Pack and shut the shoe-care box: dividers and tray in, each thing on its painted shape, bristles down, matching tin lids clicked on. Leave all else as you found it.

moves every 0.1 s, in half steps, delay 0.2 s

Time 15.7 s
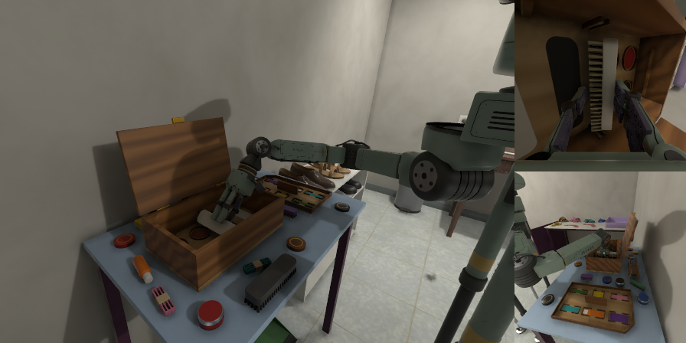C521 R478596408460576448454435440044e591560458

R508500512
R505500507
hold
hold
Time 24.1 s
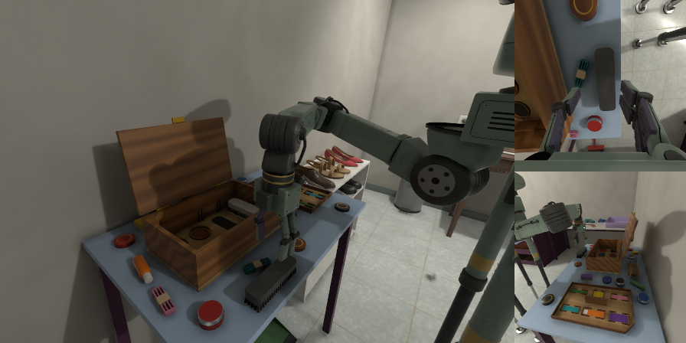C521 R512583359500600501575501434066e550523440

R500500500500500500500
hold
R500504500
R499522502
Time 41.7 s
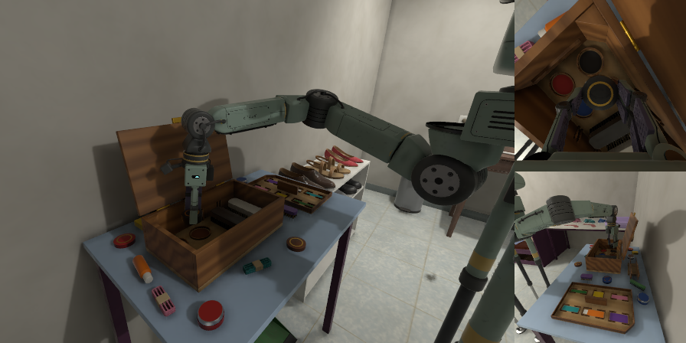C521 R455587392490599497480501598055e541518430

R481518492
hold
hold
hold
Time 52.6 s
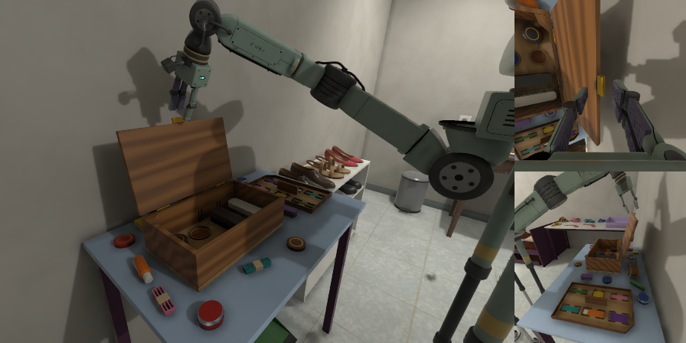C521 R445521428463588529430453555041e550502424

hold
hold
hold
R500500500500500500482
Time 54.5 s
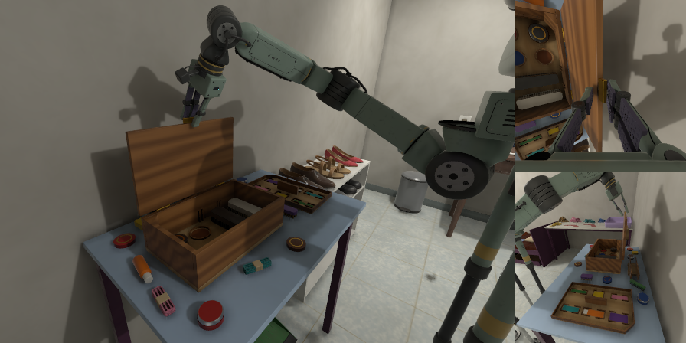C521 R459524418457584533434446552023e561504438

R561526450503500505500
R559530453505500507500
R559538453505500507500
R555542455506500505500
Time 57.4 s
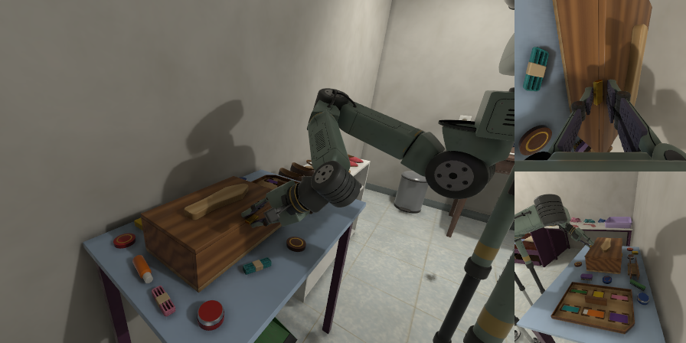C521 R501580385438562549451421538023e556515439

R509460468492512493500
R471466475485524484532
R433474482474536475500e477486465
R411474484468544473540e470488456
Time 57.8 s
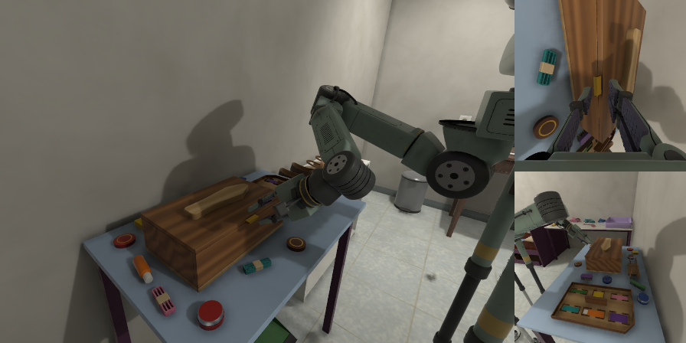C521 R504574380441564549452423542028e554513436

R407476486465546476540
R413486488466542479533
R431496494472530487500
R453500497481520494500
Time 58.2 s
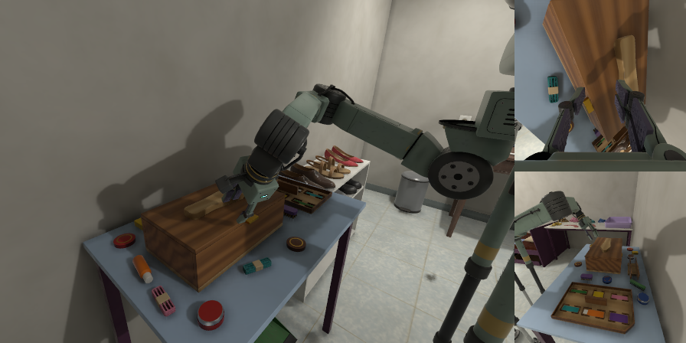C521 R487568376471583547456445571055e547513428

R476500498491510498500
hold
R498500499500500503500
R499500502
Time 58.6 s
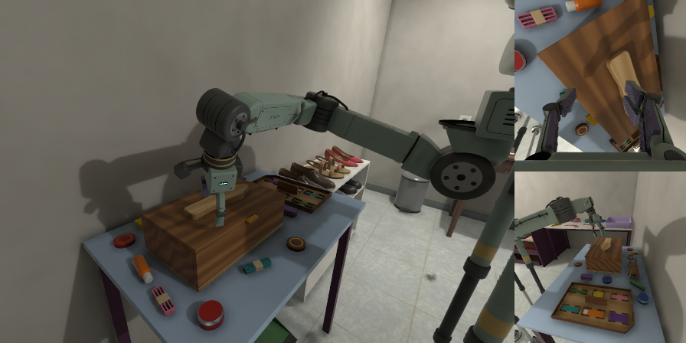C521 R476567375485592537466460585079e542517422

B501501500
B508503500
B521507500
B535511500
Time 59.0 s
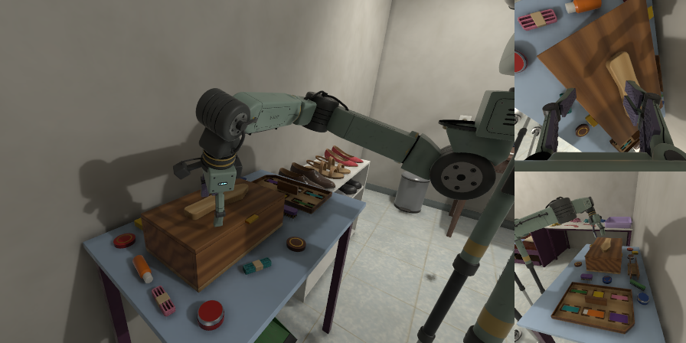C521 R476567375484591537467460585079e542517423

B546514500
B552516500
B554517499
B551517499
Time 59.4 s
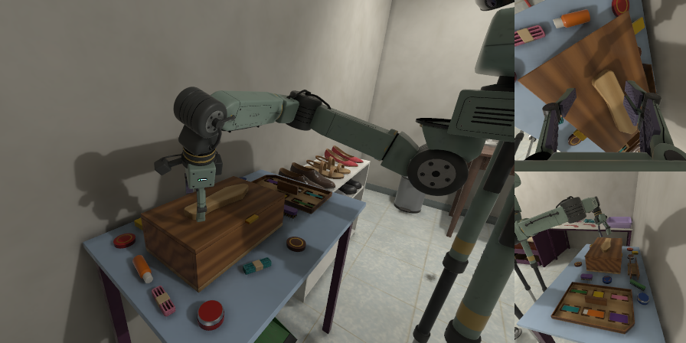C521 R460567382484591537467459585079e523517430

B544515500
B532511500
B519506500
hold
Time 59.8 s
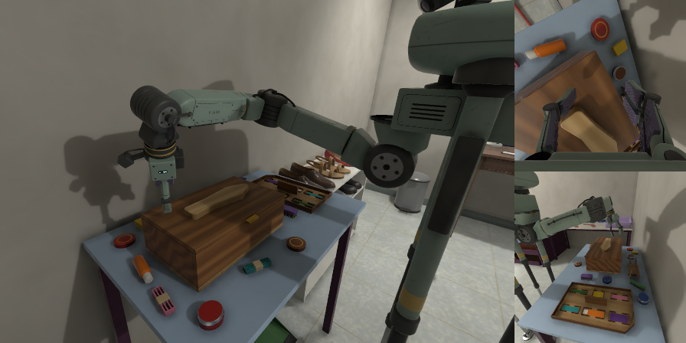C521 R441568389485592537467460585079e508517436

hold
hold
hold
hold
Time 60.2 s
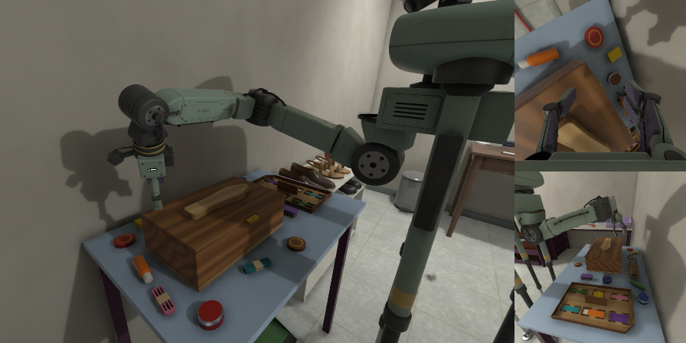C521 R437567391484591537467460585079e503517438

hold
R483502498494508498500e496494489
R462508499485516495500e490492478
R439520500477526493500e481512470
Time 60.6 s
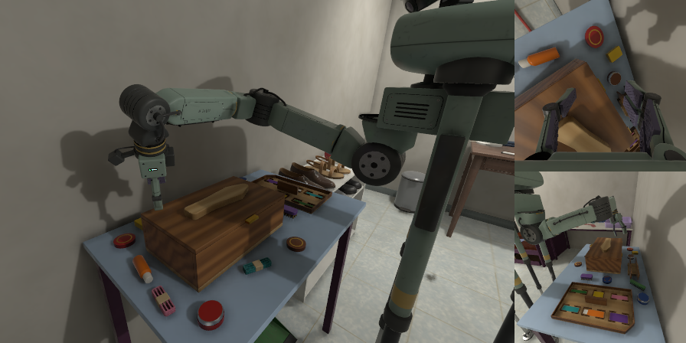C521 R437567391484591537467459585079e503517438

R425534502470532492500
R420552508467536493500
R423564513469534497500
R435566515473528501500
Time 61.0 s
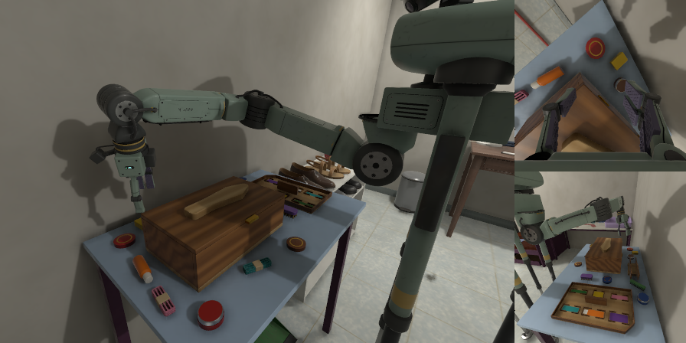C521 R422573391496598521484479596079e497523429

R447558513480522502500
R464546508486516501500
R475534505490510502500
R487518502495506503500
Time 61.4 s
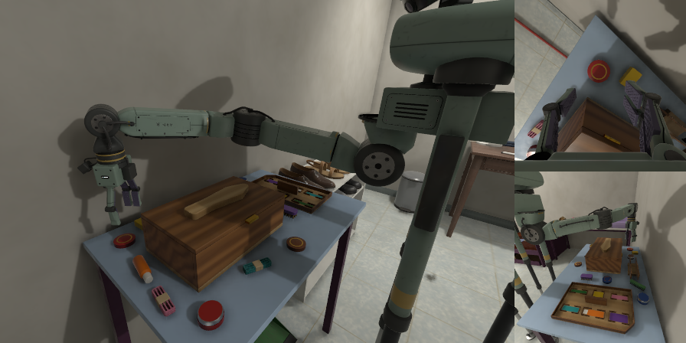C521 R410585394501600505503495600079e493531424

hold
hold
hold
R502522501
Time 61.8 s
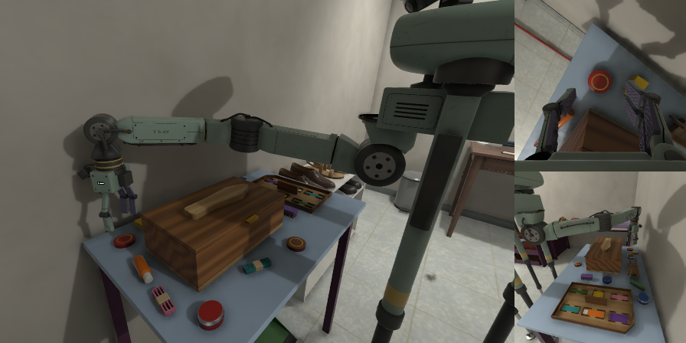C521 R407590394500600499508501600079e493534423

R503544500
R503558500501498498500
R501558498
R500548500
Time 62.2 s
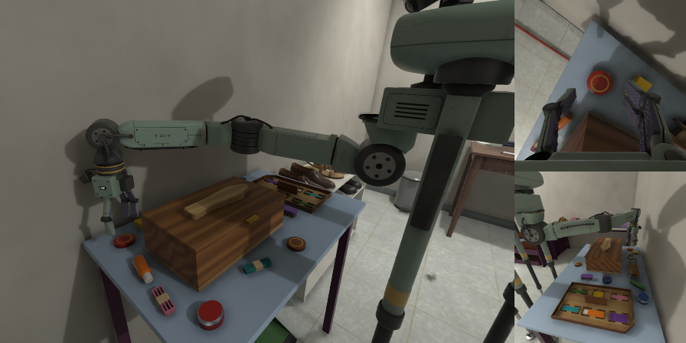C521 R407594394500600500508500600079e493537424

R500538500
R500522500
hold
hold
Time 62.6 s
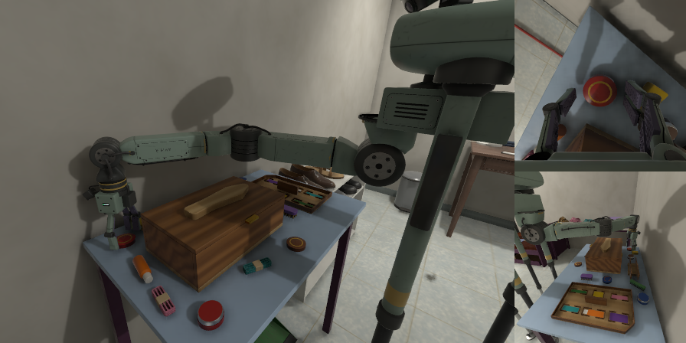C521 R407606394501600500507500600079e493542424

R500500500500500500468
hold
hold
hold
hold
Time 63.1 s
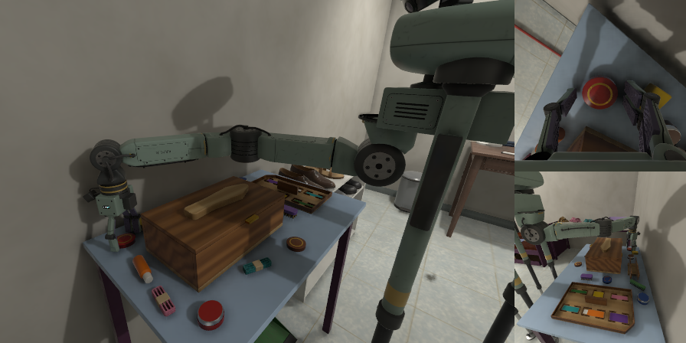C521 R407606394500600500507500600075e493542424

hold
hold
hold
hold
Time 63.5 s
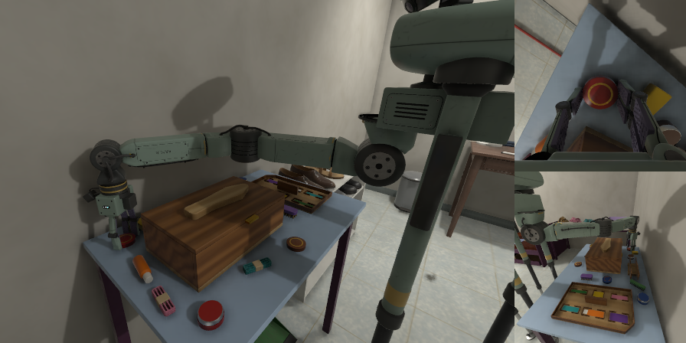C521 R407606394500600500507500600056e493542424

hold
R500480500
R503460497
R510452482502492501500
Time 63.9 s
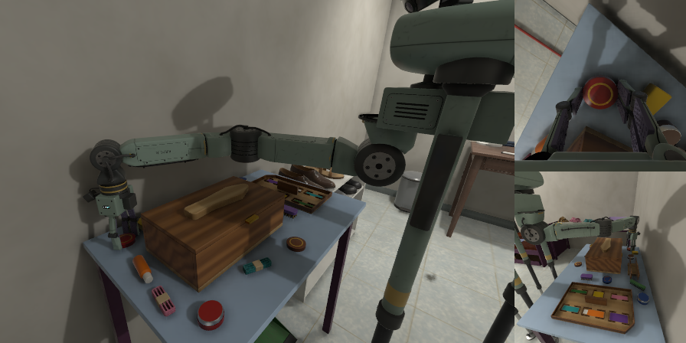C521 R407605394500600500507500600055e493542424

R520454462502482501500
R532448438501470498500
R542440420501462498500
R554438412503460500500
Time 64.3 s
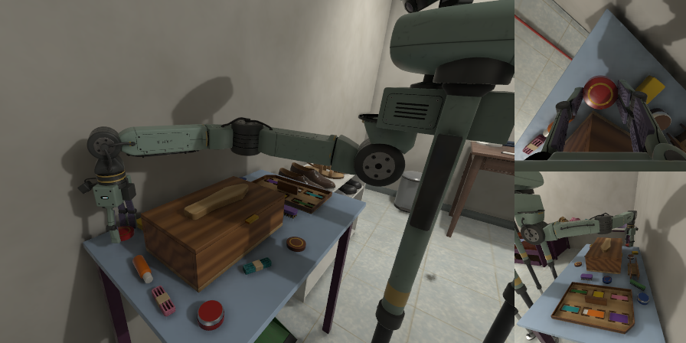C521 R411595388499600501498499600055e493537425

R565438411503458500500
R578442422503460497500
R587446432503464497500
R597450439501466498500
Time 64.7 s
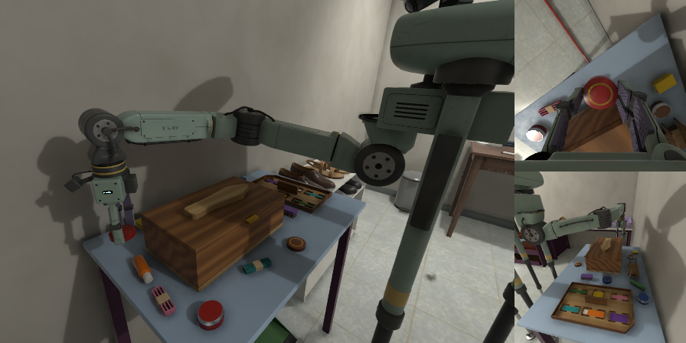C521 R425580368498600504464496593055e494528425

R604458447501468498500e510480516
R611468453501468498500e510488519
R616478460500470497500
R619488465501470496500
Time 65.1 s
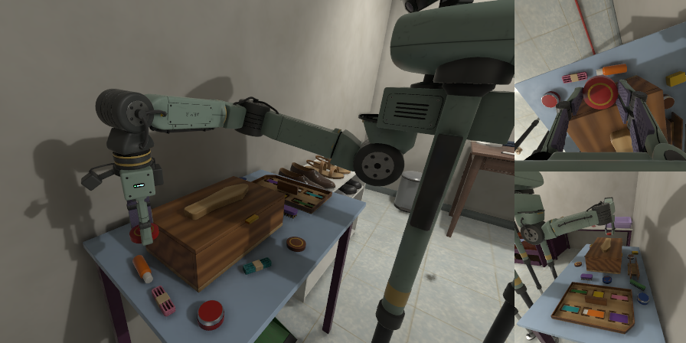C521 R445572357497600505445494583055e496524428

R619498468501470496500
R617514471500470497500
R613534476498468496500
R598562484497468495500
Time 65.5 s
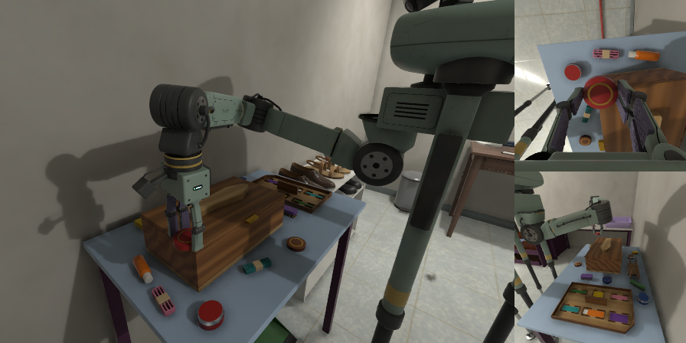C521 R474571349496600505425494566055e499521433

R582584494495470493500
R567592499495472493500e498560517
R548584502495476496500e500560516
R534568503497482497500
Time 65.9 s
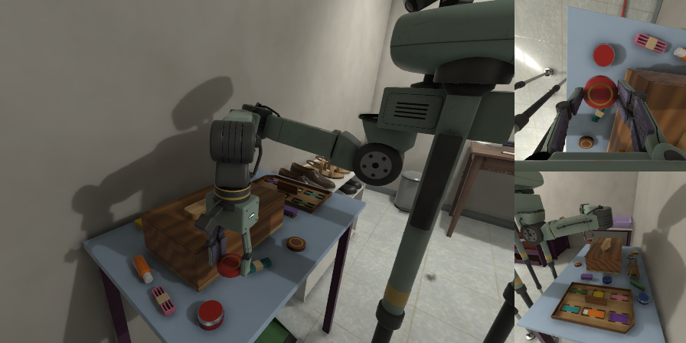C521 R492587347498600502412498547055e498530436

R521546503497490497500
R510522501
R503508500
hold
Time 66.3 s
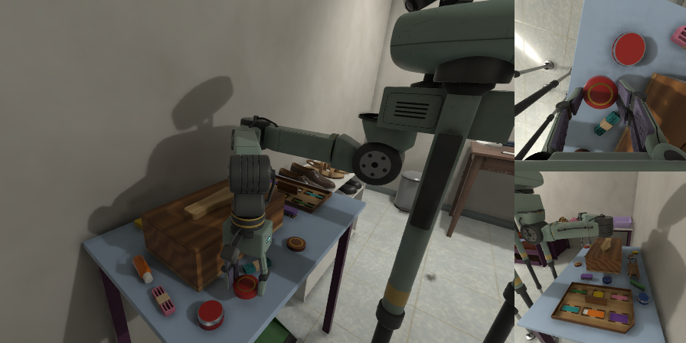C521 R498598347500600500408500539055e499538438

hold
R500518500
R500536500
R500538500
R500530500
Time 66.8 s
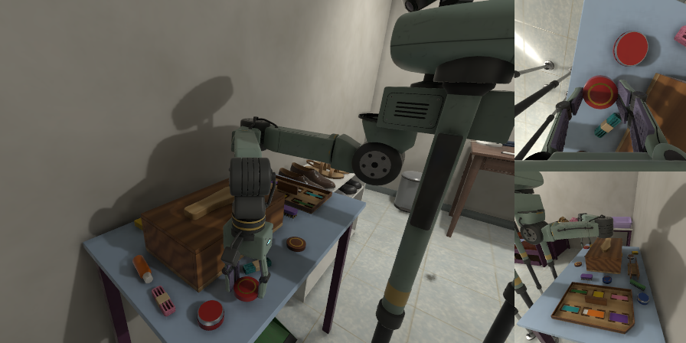C521 R498599347500600500408500539055e499538438

R502516501
hold
hold
hold
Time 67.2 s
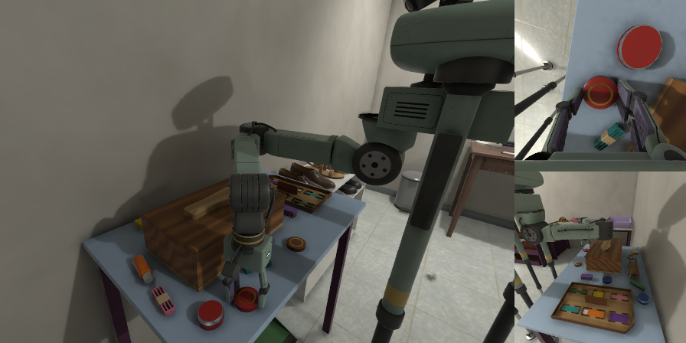C521 R498606347500600500408500539055e499541438

R500500500500500500510
R500500500500500500507
hold
hold
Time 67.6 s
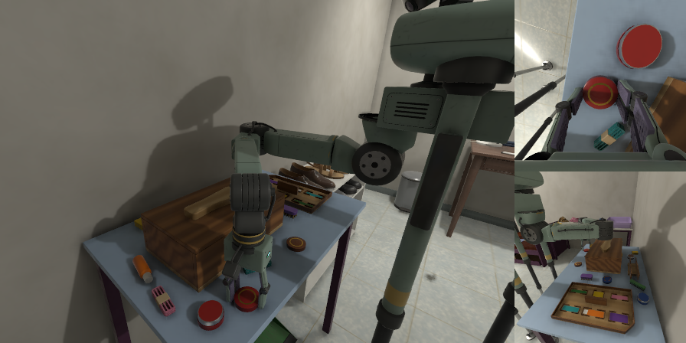C521 R498606347500600500408500539061e499541438

hold
hold
R500476500500500500510
R497452500
R495438503502508501500
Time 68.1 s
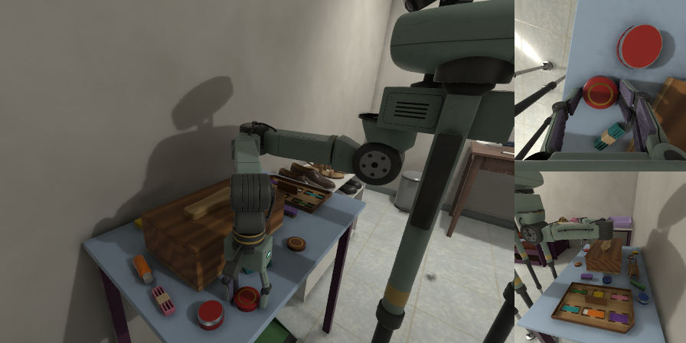C521 R498604347500600500408500539063e499541438

R491434508500518503500
R483416514498530506500
R472400521495540506500
R456400533496548507500e525456526
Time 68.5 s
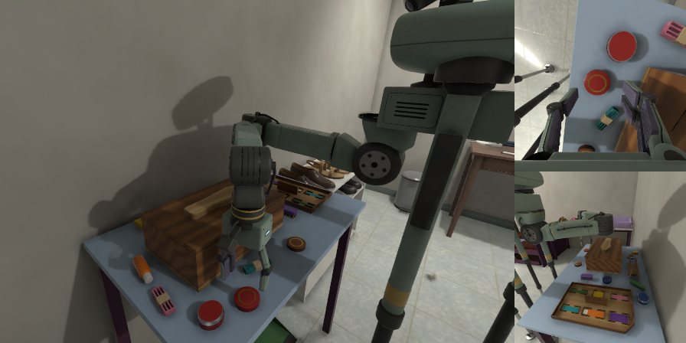C521 R496591349498600500412498547073e499534439

R443418546498550506493e530464533
R424442561496552505500
R410464571495554506490
R404478576496552507500
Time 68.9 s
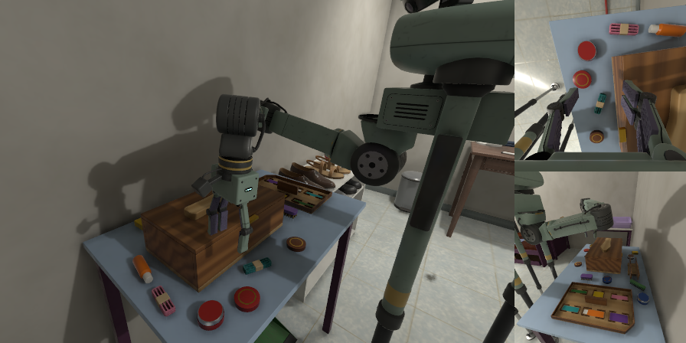C521 R483570359492600498438497578066e507523447

R402484577496550507496
R402490577498550509500
R402498577498550509500e513504516
R402504577498550509500
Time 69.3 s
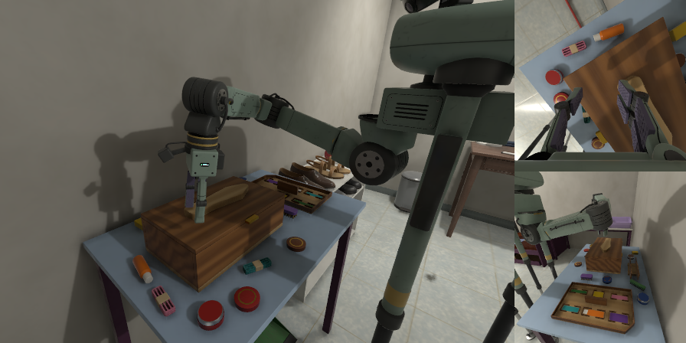C521 R465567373487599498468497595058e512522453

R401512581498552509500
R405516577498552511500
R404524576500552513500
R409540572501550511500
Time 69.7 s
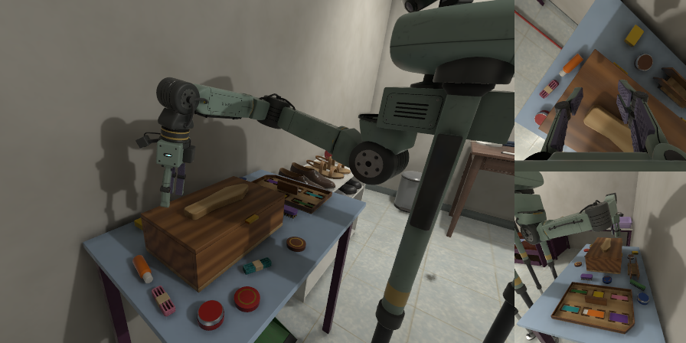C521 R444568390482598502506499600058e514522455

R416554568502548510500
R428562557503542508500
R441564547505534507500
R457556532503524505500
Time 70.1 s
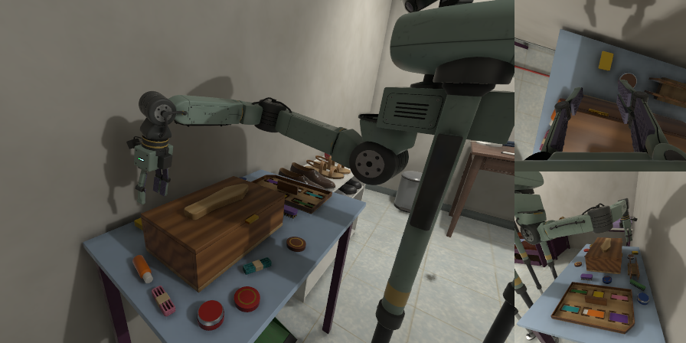C521 R423578407478597511545500589058e510527452

R473540519502514504500
R487522510
R496508502502502501500
hold
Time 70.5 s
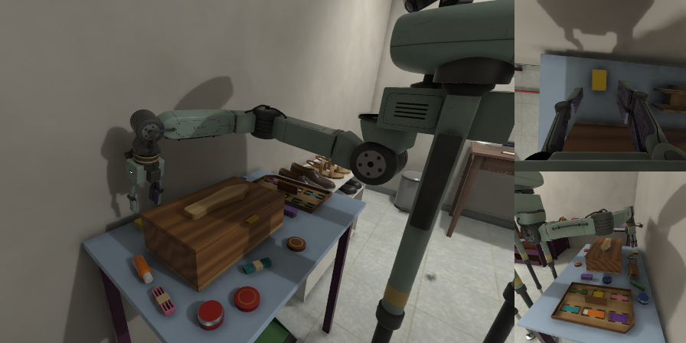C521 R417587412478596515556500583058e507530450

hold
hold
hold
R497522500
R493544502499502502500
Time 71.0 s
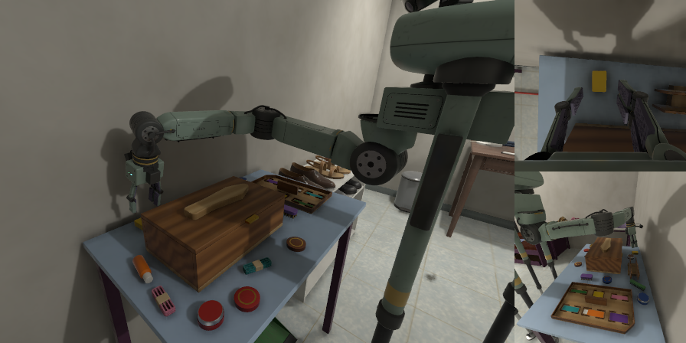C521 R416587412477596516557500582058e507531450

R488558505
R486554507
R490548505500500500500
R493536505
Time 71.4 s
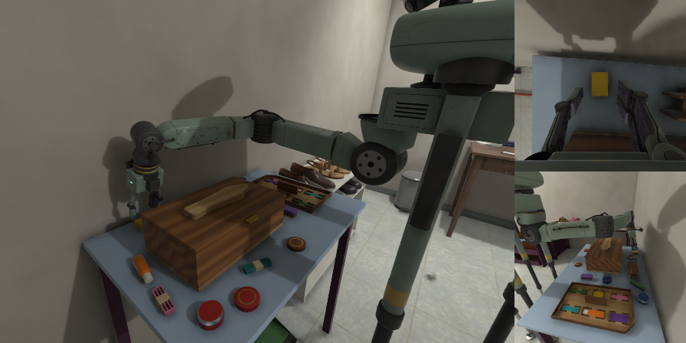C521 R415595413477596516557500582058e507535449

R495520503
hold
hold
R500500500500500500467
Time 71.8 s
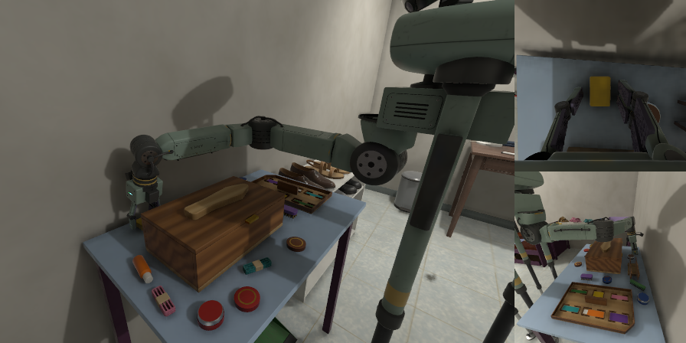C521 R413603414477596516557500582058e505539449

hold
hold
hold
hold
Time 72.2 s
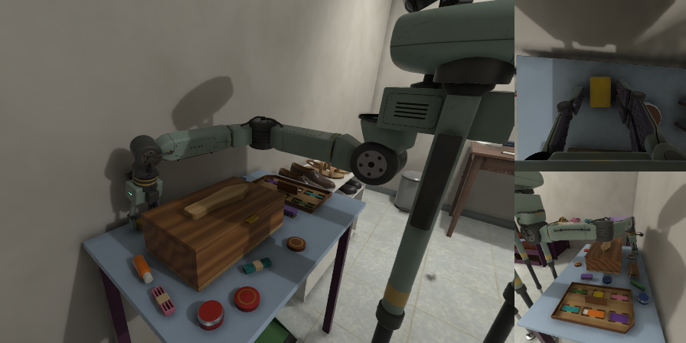C521 R413603414477596516557500582046e505539448

hold
hold
hold
hold
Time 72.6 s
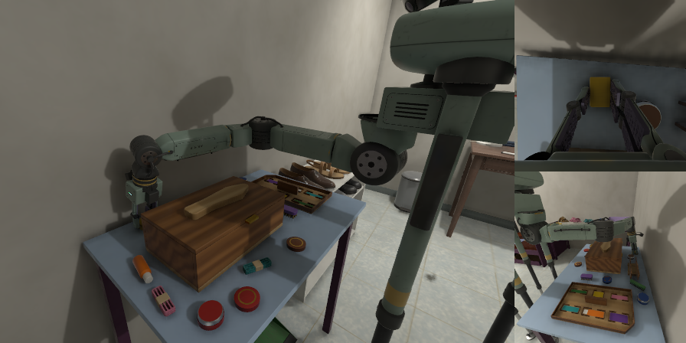C521 R413603414477596516557500582033e505539448

hold
R504480498e505496504
R510460495500498500500e503490505
R515446492500488500500e512476513
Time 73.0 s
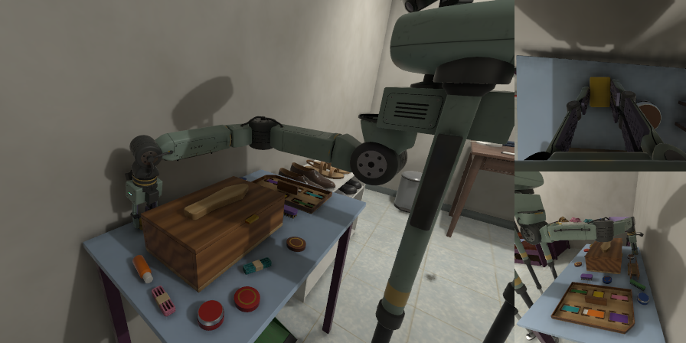C521 R413602414477596516557500582033e506539449

R520438488500472500500e516470519
R533422483500452497500e528468529
R541402480498438496500e534458531
R553400472498426496500
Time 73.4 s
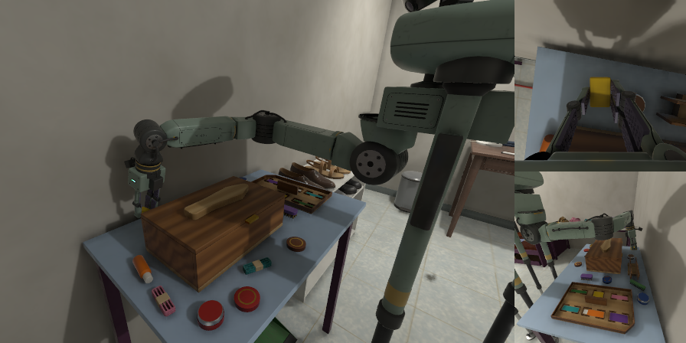C521 R418588411475596511539500592033e510533453

R561410465498420496500
R576436454498420496500
R592458442500420497500
R599470437500422497500
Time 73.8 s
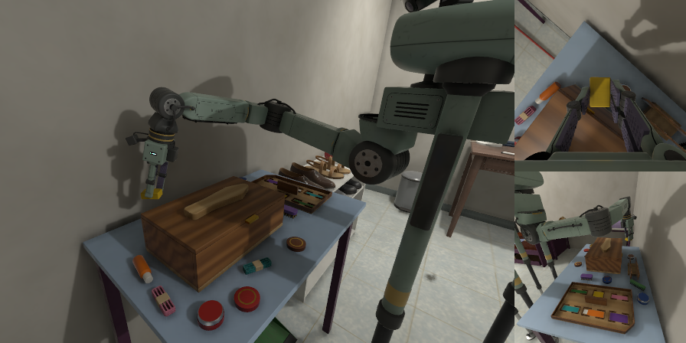C521 R432569403475597495483500598033e518526460

R603476435500422497500
R607486434500418497500e512520513
R608496435500418497500e507530511
R608502435500418497500e500528506
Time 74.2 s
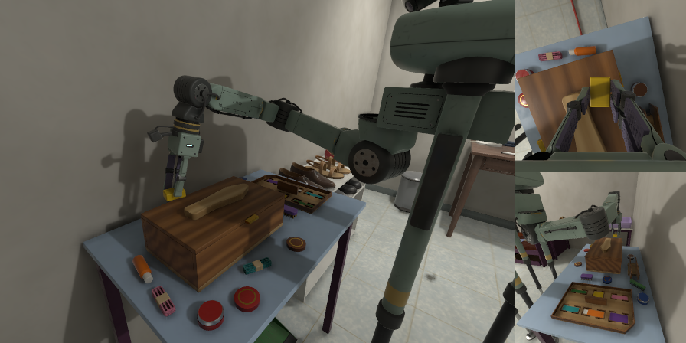C521 R454564390481597483431499572033e523528465

R610506436500418497500e494528500
R609516438500420497500e488530495
R606526438498422499500e482536490
R603534441498422499500e476542485
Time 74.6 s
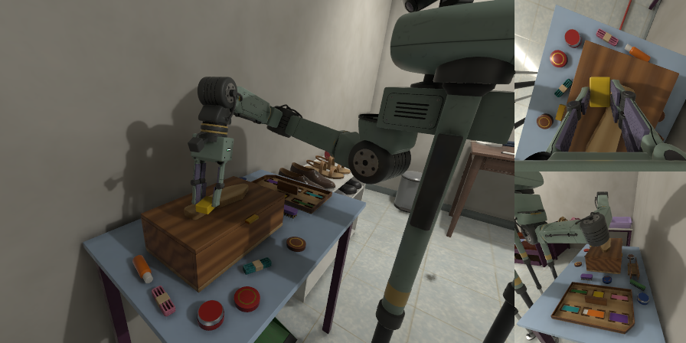C521 R475565378493597477404499527033e524532466

R597542448497422497500e473548479
R586564458497420497500
R574584466497420497500
R563588472498426496500
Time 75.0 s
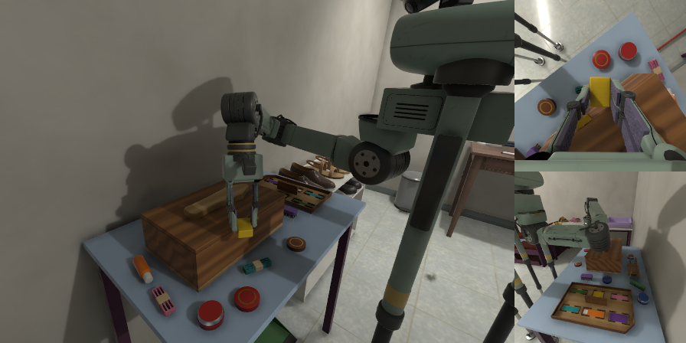C521 R496573366507597476405499469033e519540463

R552582479498438496500
R536562486498458499500
R523544491500474500500
R511522496500488500500
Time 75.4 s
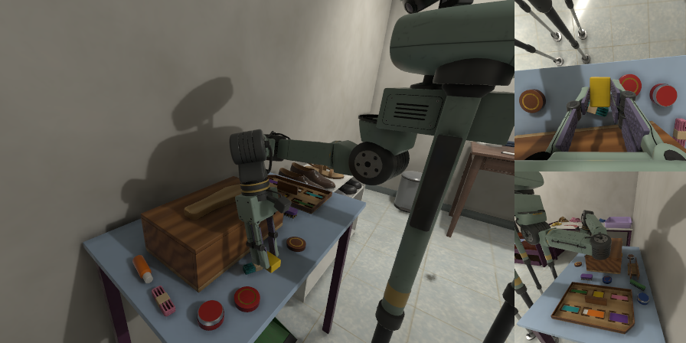C521 R510593360521596482435500424033e514556458

hold
R500500500
hold
R501502498
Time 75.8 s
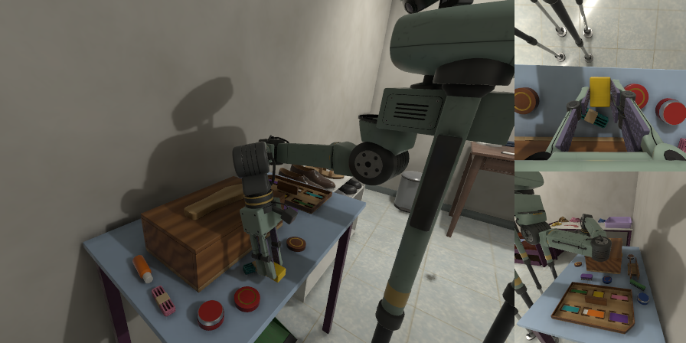C521 R511596360522596483439500421033e514557457

R504518498
R508534497
R507536498
R503528500
R500516500
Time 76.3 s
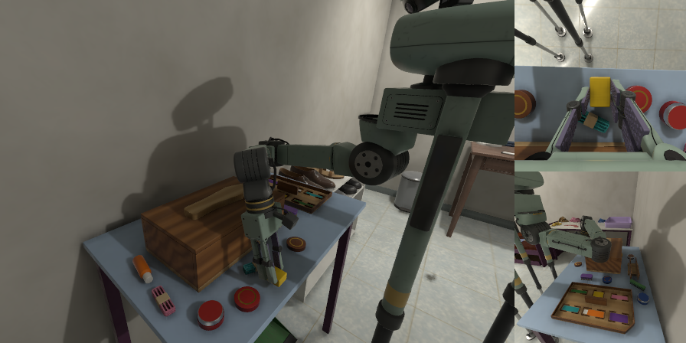C521 R512601359522596483439500421033e515560457

hold
hold
R500502500500500500510
R500502500500500500506
